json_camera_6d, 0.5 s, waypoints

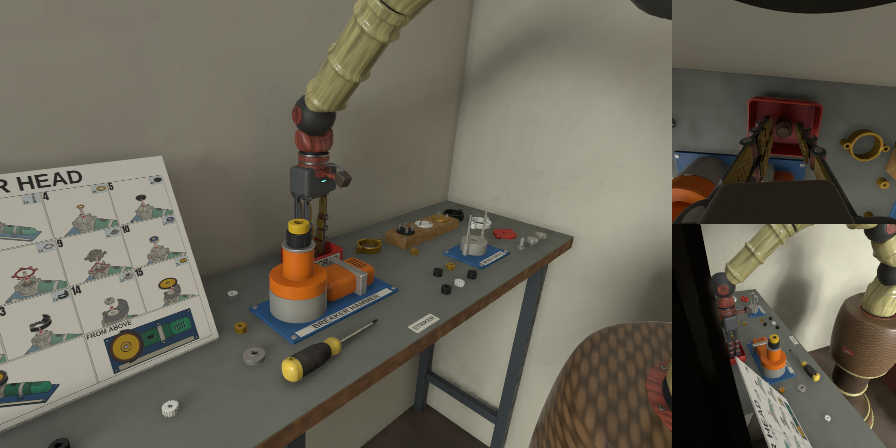R -51 48 903, -3 93 35, 64 -25 72, 37. Camera 411, 3 -93 -36
{"arm": {"position": [-0.051, 0.048, 0.903], "rotation": [-0.765, -0.251, 0.593, 0.643, -0.253, 0.723], "gripper": 0.037}}

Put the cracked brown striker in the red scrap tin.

{"arm": {"position": [-0.034, -0.055, 0.844], "rotation": [-0.765, -0.254, 0.591, 0.643, -0.253, 0.723], "gripper": 0.061}}
